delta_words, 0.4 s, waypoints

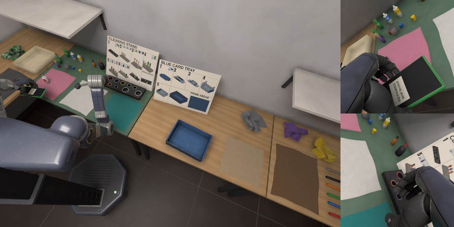R -408 832 662, -3 100 6, -34 -7 94, 39, tips 15 20 124, 21 74 126, 4 74 126, -13 75 122, -27 76 109. L -870 874 654, -1 100 3, -13 3 -99, 67, tips 15 -6 124, 21 -87 125, 4 -88 125, -12 -87 122, -28 -84 109. Base. Camera 1004, 4 86 50, 100 -5 0

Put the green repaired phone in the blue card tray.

R left 1 away 1 open 1t500500500i500499500m500500500r500500500l500500500 L left 1 close 15t501475498i500513499m500507499r500504500 B497494495
